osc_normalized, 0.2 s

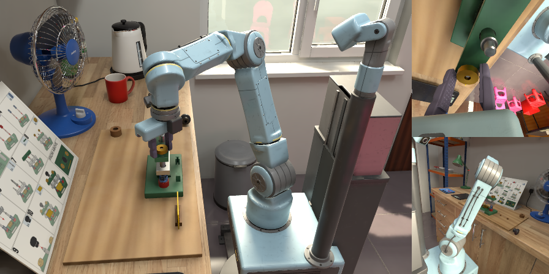R 387 134 149, 1 0 -100, -76 -65 0, 37. Base. Camera 358 889 664, -8 -84 -54, -100 8 1

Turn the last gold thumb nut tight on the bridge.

[0.034, -0.020, 0.006, 0.000, -0.001, 0.637, -0.02, 0.000, 0.000, 0.000]
